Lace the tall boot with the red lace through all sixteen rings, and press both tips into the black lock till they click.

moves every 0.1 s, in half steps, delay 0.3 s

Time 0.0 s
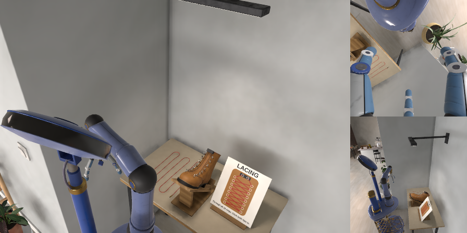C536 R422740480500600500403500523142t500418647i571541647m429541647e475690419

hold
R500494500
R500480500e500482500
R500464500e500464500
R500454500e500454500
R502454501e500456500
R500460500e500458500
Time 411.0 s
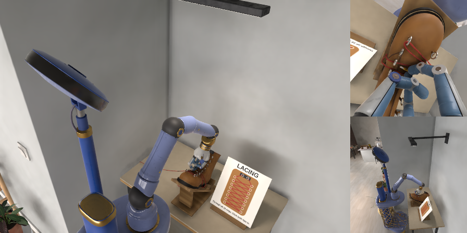C536 R533793532471594482424488564013t500527599i507503634m492504634e501693495

R510504487
R509502491
R507502494
R506502496
R504500495
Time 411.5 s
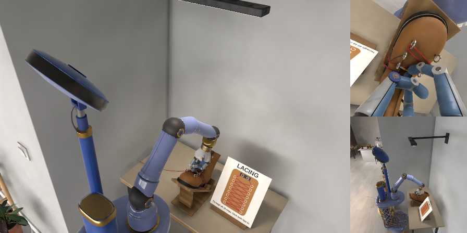C536 R535794529470594482424488564013t500527599i507503634m492504634e502694494

R502498496
R502498496
R503500497
R506502496
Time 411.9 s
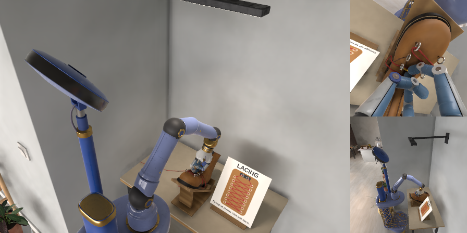C536 R536794528471594482424488564013t500527599i507503634m492504634e502694494

R504502495
R504502495
R504500495
R504500495
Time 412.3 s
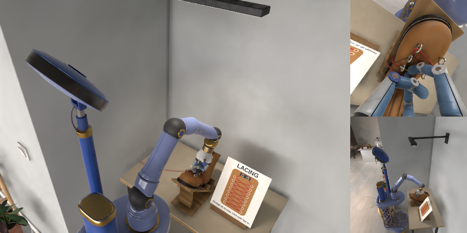C536 R537794528471594482424488564013t500527599i507503634m492504634e502694494

R504500495
hold
hold
R500500500
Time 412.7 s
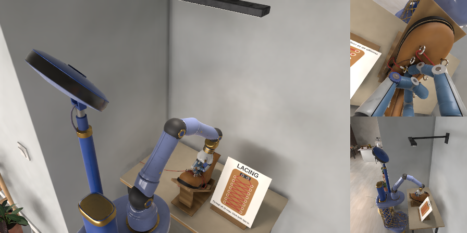C536 R537795527471594482424488564013t500527599i507503634m492504634e503694493

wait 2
Ri498500499m503499498
R500500500
hold
Rt500499500
Rt500499501
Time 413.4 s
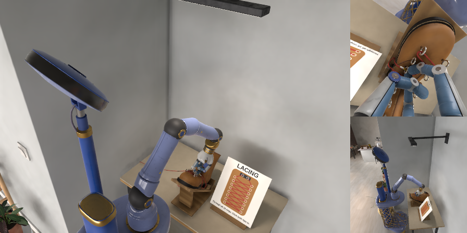C536 R538795527471594482424489564013t500527599i508503634m492504634e503694494

hold
Rt500500499i502501501m498501501
Rt500500499i501501500m499501500
Ri501501501m499501501
Rt500500499i502502501m498502501
Rt500501499
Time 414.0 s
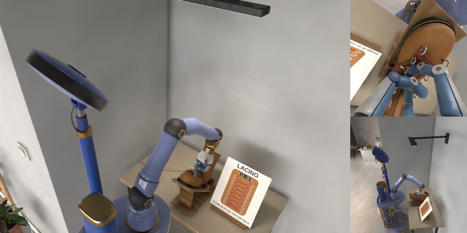C536 R538795527471594482424489564014t500526598i508504634m491504634e503694494

R500500500t500501500i502501501m498501501
Rt500501501i502501501m498501501
Ri502501501m498501501
Rt500499500m498502501
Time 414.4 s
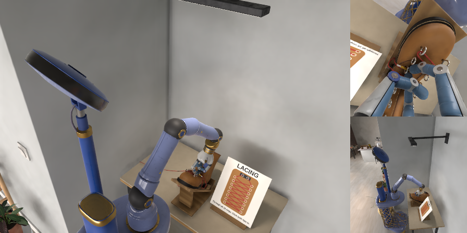C536 R538795527471594482424488564018t500527598i510505635m489506635e503694494

Rt500499501i502502501
Rm498502501
Rt500499500m498501501
Rt500500499i502501501m498501501
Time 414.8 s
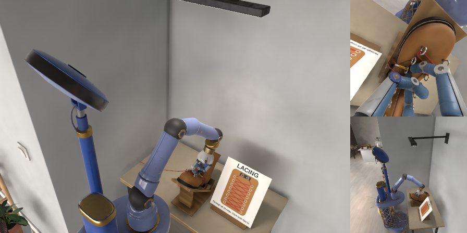C536 R538795527471594482424488564020t500527598i512506636m487507636e503694494

Ri502501501m498501501
R502494501t500501498i502501501m498501501
R505482502t500501499i502501501m498501501
R509472504t500501500i502501501m498501501
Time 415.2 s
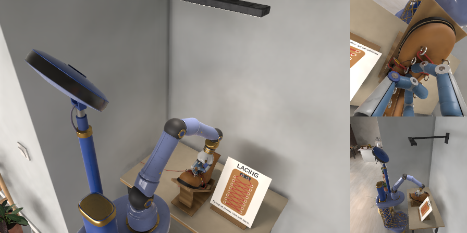C536 R538795527471594482424488564023t500526598i514508637m485508637e503694494

R508470506t500501501i502501501m498501501
R506478505t500500501i502501501m498501501
R504490502t500499501i502501501m498501501
Ri502501501m498501501
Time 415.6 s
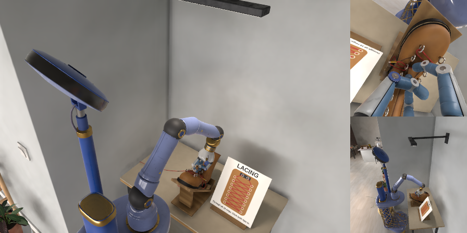C536 R539789528471594482424489564027t500527598i516509638m483510638e502693493

Ri502501501m498501501
Ri502501501m498501501
Ri502501501m498501501
Rt500500499i502501501m498501501
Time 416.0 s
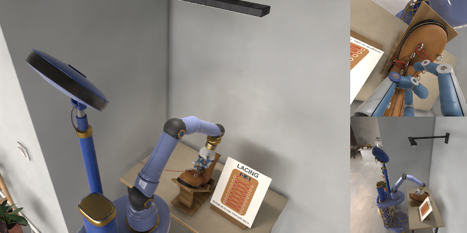C536 R540789528471594482424489564029t500526599i518510639m481511639e503693493

Ri502501501m498501501
Ri502501501m498501501
Rt500501500i502501501m498501501
Rt500501501i502501501m498501501
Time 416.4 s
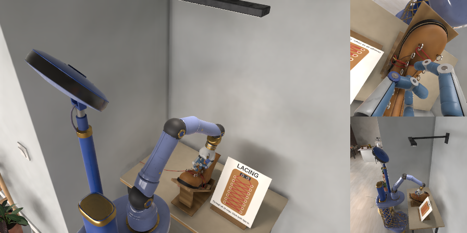C536 R540789528471594482424488564032t500526598i520511640m479512640e503693493

Ri502501501m498501501
Rt500501501i502501501m498501501
Rt500501501i502501501m498501501
Ri502501501m498501501
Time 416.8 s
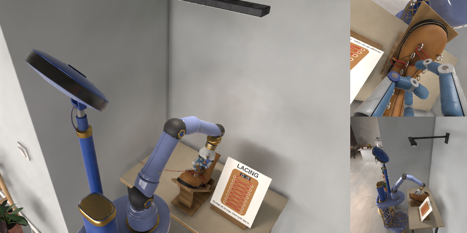C536 R540789528471594482424488564036t500527599i521512641m477513641e503693493

Rt500500501i502501501m498501501
Ri502501501m498501501
Ri502501501m498501501
Ri502501501m498501501
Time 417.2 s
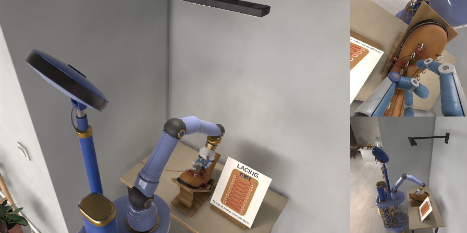C536 R540789528471594482424488564040t500528600i523513642m475514642e503693493

Rt500500501i502501501m498501501
Rt500500502i502501501m498501501
Rt500500501i502501501m498501501
Ri502501501m498502501
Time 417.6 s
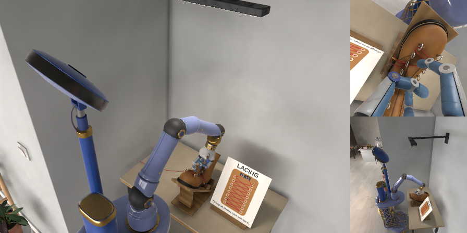C536 R540789528471594482424488564043t500528601i525515643m473515643e503693493

Ri502501501m498502501
Ri502501501m498501501
Ri502501501m498501501
Ri502501500m498501500
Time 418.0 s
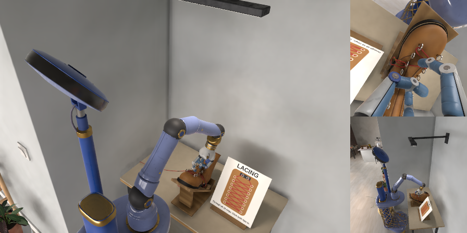C536 R540789528471594482424488564046t500528602i527516644m471517644e503693493

Rt500500501i502501501m498501501
Ri502502501m498501501
Ri502502501m498501501
Ri502501501m498501501
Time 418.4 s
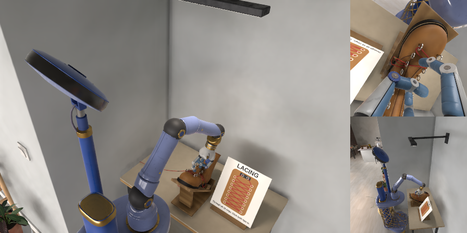C536 R540789528471594482424489564050t500528602i530517645m469518645e503693493

Ri503501501m498501501
Rm498501501
Ri502501500m498501500
Ri502501500
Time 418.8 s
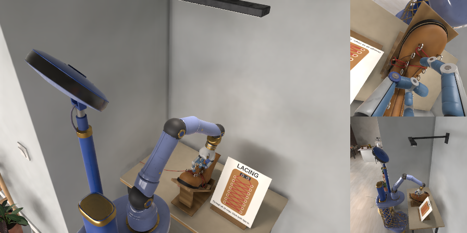C536 R540789528471594482424488564053t500528602i532518646m467519646e503693493

hold
Ri502501500m498501500
Ri502501500m498501500
Ri502501500m498501500
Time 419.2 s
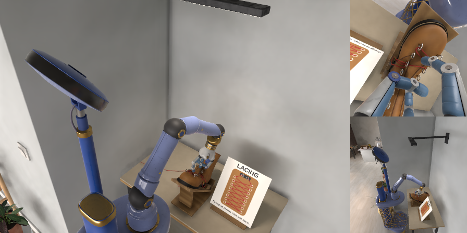C536 R540789528471594482424489564056t500528603i534519647m465520647e503693493

Ri502501500m498501500
Ri502501500m498501500
Ri502501500m498501500
Ri502501500m498501500
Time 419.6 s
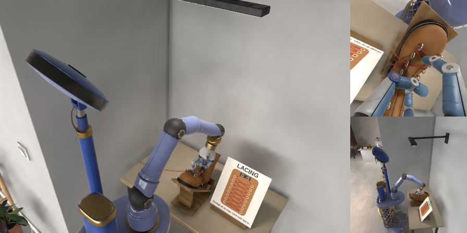C536 R540789528471594482424488564058t500528602i536520647m464521647e503693493

Ri502501500
Ri502501500
Ri501501500
R500498500502502501500t500492509i498499497m502499498
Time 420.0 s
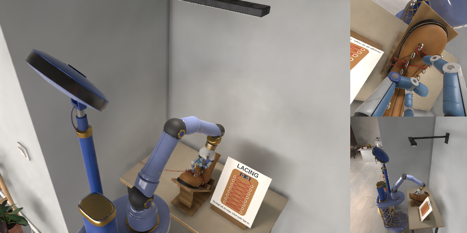C536 R540789528471594482424488564062t500528603i538522647m462522647e503693493

R508500493509500509500t500466527i493496491m507496492
R518500484521498516500t500456528i489494486m511494486
R529504474536500527500t500464520i490494489m510494488
R533510466549500537500i491495494m509495493
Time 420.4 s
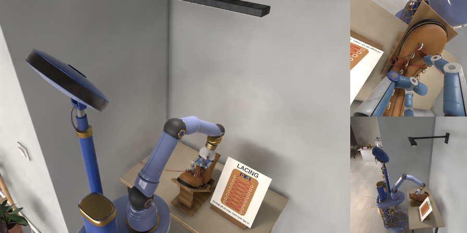C536 R540789527468594485425485564052t500519613i536520644m464521644e503693492

R531518466554504542500t500487502i491495498m509495498
R526524466555510542500t500497500i490494500m510494500e583548452
R522532470555514544500t500500499i499500499m500500499
R516538474552514545500t500506498i498499498m501499498
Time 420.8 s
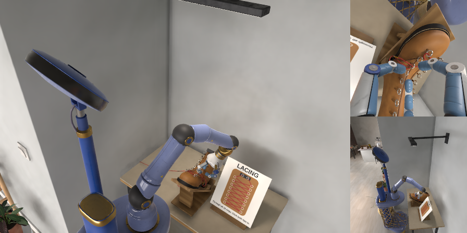C536 R546790522447584513433449554032t500482633i524514633m476514633e516698483

R514550482549510548500t500501500i497498500m503498500
R509560491544506548500t500501501i496498501m504498501
R506554496533502539500i497498501
R500538500521502527500t500499500i499499499m501500499
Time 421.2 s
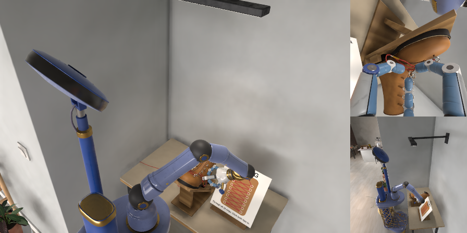C536 R549797518426551544459414532025t500484632i519511632m480511632e535714473

R497518501511502514500t500503498i495497497m505497497
Rt500500499i499500500m501499500
R500500500t500503498i496498498m504498498
Rt500504498i494497497m506496497
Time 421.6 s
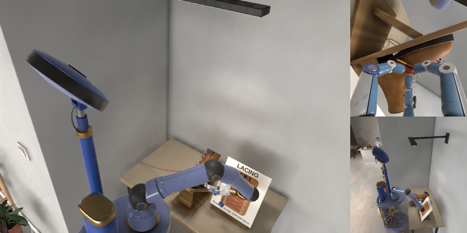C536 R550805517419526552479404516020t500483632i516509632m484510632e545732469

Rt500499501i500500501m500500501
Rt500504503i502501501m499501501
Rt500504504m497502502
Rt500509496
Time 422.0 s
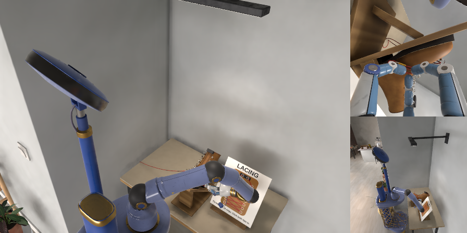C536 R550805517419526552479403516010t500486630i511506630m489507630e545732469

Rt500510495
Rt500510494
Rt500509494
Rt500509493
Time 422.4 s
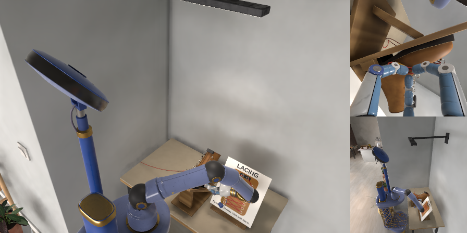C536 R550805517419526552479403516010t500494630i514508631m486508632e545732469

Rt500509493
Rt500508493
Rt500508492
Rt500508492
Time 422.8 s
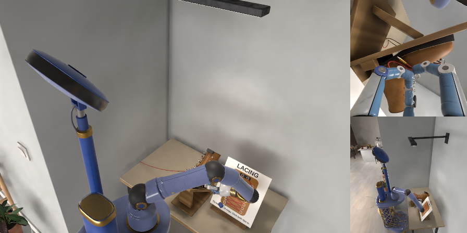C536 R550805517419526552479403516010t500507621i514508631m486508632e545732469

Rt500507492
Rt500507492
Rt500506493
Rt500506493
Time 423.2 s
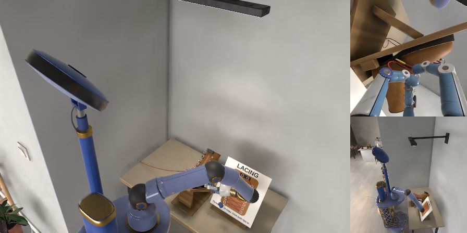C536 R550805517419526552479403516016t500515613i514508631m486508632e545732469

Rt500506493
Rt500506493
Rt500505494
hold
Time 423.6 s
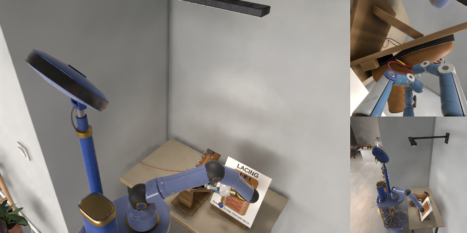C536 R550805517419526552479403516021t500522604i514508631m486508632e545732469

Rt500501499
Rt500501501
hold
hold
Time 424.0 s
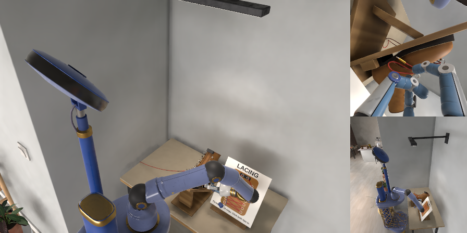C536 R550805517419526552479403516024t500527599i514508631m486508632e545732469

Rt500499498
Rt500499499
Rt500499499
Rt500500499
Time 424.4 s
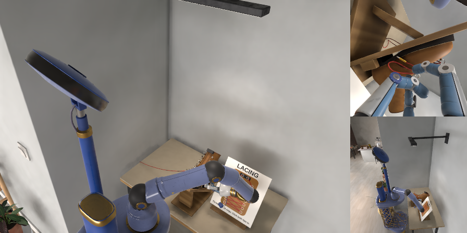C536 R550805517419526552479403516024t500528599i514508631m486508632e545732469

hold
Rt500501500
Rt500500501
hold
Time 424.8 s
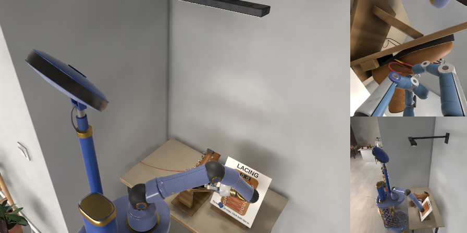C536 R550805517419526552479403516024t500527598i514508631m486508632e545732469

Rt500500502
hold
Rt500500498
Rt500499498
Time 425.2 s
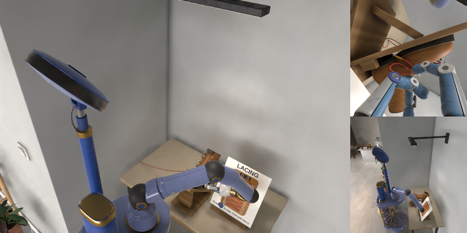C536 R550805517419526552479403516024t500527599i514508631m486508632e545732469

hold
hold
hold
hold
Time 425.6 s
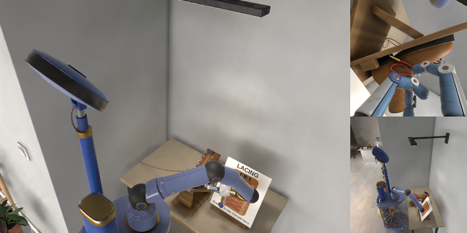C536 R550805517419526552479403516024t500527598i514508631m486508632e545732469

Rt500501501
hold
Rt500501502
R497508501501500503500
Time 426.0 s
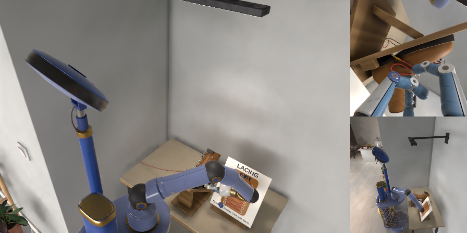C536 R550805517419526552479403516024t500527598i514508631m486508632e545732469

R494520504502500505500t500499498e512526488
R492528507504500506500t500499499e514534482
R494532508506500507500t500499498e512538492
R492532507506500507500
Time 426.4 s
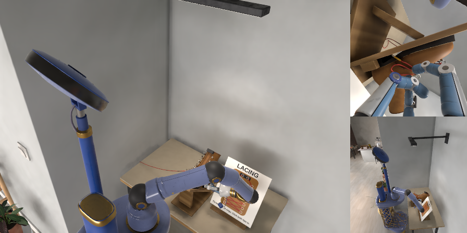C536 R549807518418524552481403515024t500527599i514508631m486508632e546734468

R490530508505500504500
R487520509503500503500
R484510510t500501501
R488504508
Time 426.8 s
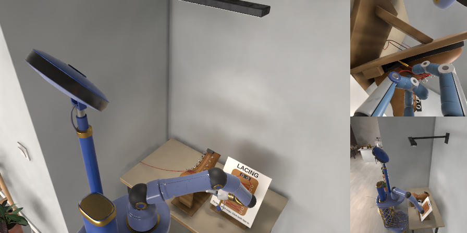C536 R547814520417518553486402511024t500526597i514508631m486508632e549742467

Rt500501502
R498500499
Rt500499499
R500500500t500499499
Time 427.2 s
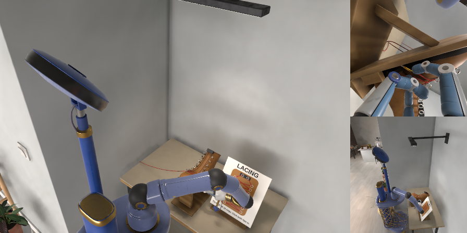C536 R545815521417517553486402511024t500527599i514508631m486508632e549743468

hold
R497500501t500500499
R497500503
R497500503t500501500
hold
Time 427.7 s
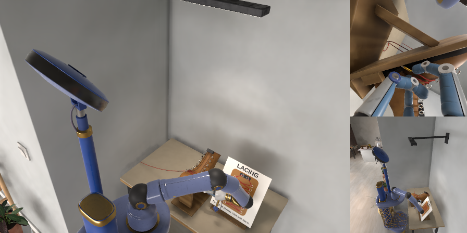C536 R545815521417517553486402511024t500527598i514508631m486508632e549743468

R497500501t500500502
R497500501t500500502
R497500503
R497500503t500500498
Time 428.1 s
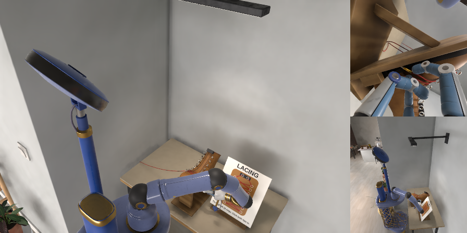C536 R544815522417517553486402511024t500527598i514508631m486508632e548743468

Rt500499498
R497500501
R495500502
R500500500
Rt500501500
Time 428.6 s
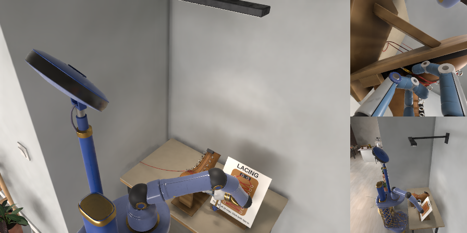C536 R544815522417517553486402511023t500527598i514508631m486508631e548742468

Rt500501501
hold
Rt500501502
hold
